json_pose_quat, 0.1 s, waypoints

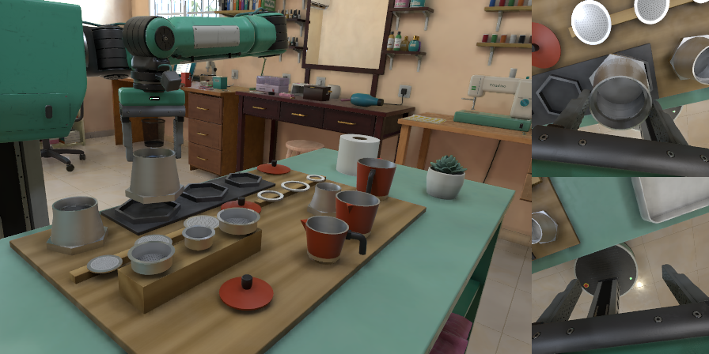R 380 -197 266, 1 0 -100, 0 -100 0, 110. L 440 177 145, 1 0 -100, -28 -96 0, 79. Base. Camera 1099 -144 337, -69 65 -31, 67 74 6
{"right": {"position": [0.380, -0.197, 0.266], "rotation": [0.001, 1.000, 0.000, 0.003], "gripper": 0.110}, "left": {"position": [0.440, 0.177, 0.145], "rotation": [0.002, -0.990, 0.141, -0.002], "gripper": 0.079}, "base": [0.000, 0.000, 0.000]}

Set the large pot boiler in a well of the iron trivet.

{"right": {"position": [0.380, -0.198, 0.266], "rotation": [0.000, 1.000, -0.001, -0.001]}, "left": {"position": [0.430, 0.167, 0.135], "rotation": [-0.002, -0.988, 0.156, -0.001], "gripper": 0.071}}
